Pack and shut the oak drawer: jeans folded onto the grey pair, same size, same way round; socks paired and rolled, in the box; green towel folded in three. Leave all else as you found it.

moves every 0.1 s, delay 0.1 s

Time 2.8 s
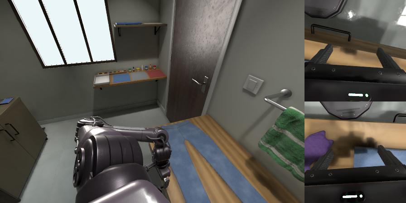C535 R551679265500600500458500591110e584600200 L511680330500600500458500591110e439592331 E565535

hold
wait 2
E491500
E474501
E449502
E422503
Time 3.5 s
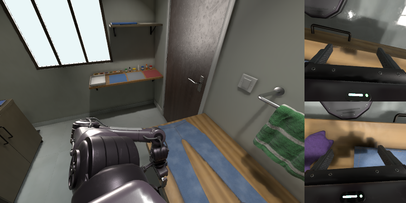C535 R548679270500600500450500586110e586600208 L502680331500600500450500587110e430591325 E560535

E396504
E373505
E354506
E339506
E330507
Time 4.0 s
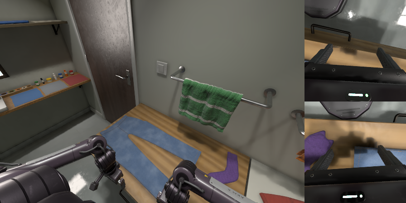C537 R510678291500600500406500535110e579599268 L436679308500600500406500535110e384591259 E520537

E326507
E328507
E335506
E348506
E366505
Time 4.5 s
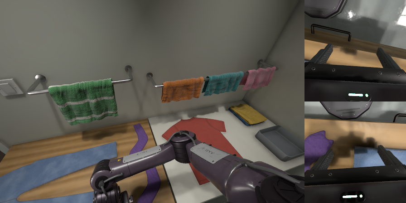C539 R456678274500600500416500446110e516598315 L397678226500600500415500447110e405590155 E467539

E388505
E413504
E441502
hold
hold
